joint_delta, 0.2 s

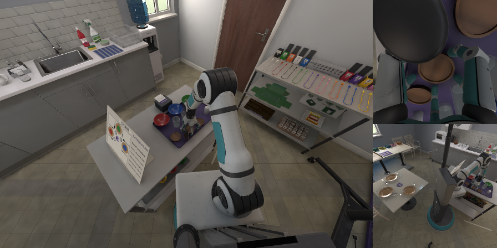R joints -12 45 104 0 31 4, 568 105 122, 0 0 -100, 99 13 0, 93, tips 0 -55 146, 52 -17 146, 32 44 146, -32 44 146, -52 -17 146. Torso joints 751. Base. Head -5 54. Camera 16 181 947, 58 -5 -81, -9 -100 0

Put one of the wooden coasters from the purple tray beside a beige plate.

R500511497500490500501t500500500i500500500m500500500r500500500l499500500 B500500500
